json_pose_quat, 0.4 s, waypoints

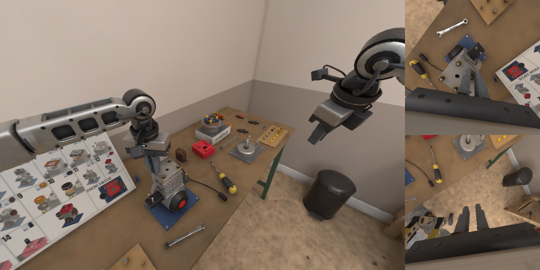R 409 -362 317, 28 -11 -95, 32 -93 20, 15. L 482 81 198, -1 0 -100, 28 96 0, 10. Base. Camera 127 -14 545, 82 -13 -55, -16 -99 0
{"right": {"position": [0.409, -0.362, 0.317], "rotation": [0.079, 0.973, 0.174, 0.130], "gripper": 0.015}, "left": {"position": [0.482, 0.081, 0.198], "rotation": [0.004, -0.140, -0.990, -0.001], "gripper": 0.010}, "base": [0.000, 0.000, 0.000]}

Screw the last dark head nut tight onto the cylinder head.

{"right": {"position": [0.410, -0.362, 0.317], "rotation": [0.077, 0.974, 0.173, 0.127]}, "left": {"position": [0.483, 0.078, 0.198], "rotation": [0.005, 0.001, -1.000, -0.001], "gripper": 0.025}, "base": [0.000, 0.000, -0.001]}
